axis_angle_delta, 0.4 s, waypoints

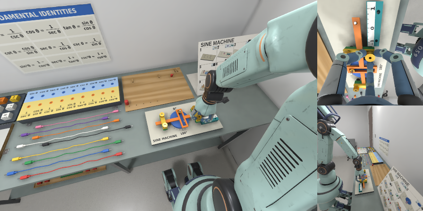R 290 -74 71, 0 0 -100, -87 50 0, 23, tips 0 -19 147, 16 10 147, -18 10 147. Base. Camera 45 193 635, 53 -13 -84, -24 -97 0

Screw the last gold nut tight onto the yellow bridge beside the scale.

position: 0.0 0.0 0.0; rotation: 0.00 0.00 -1.00 12.4; gripper: 0.4; thumb: 0.0 1.0 -0.5; index: -1.3 -0.8 -0.7; middle: 1.1 -0.6 -0.6
base: 0.0 0.0 0.0
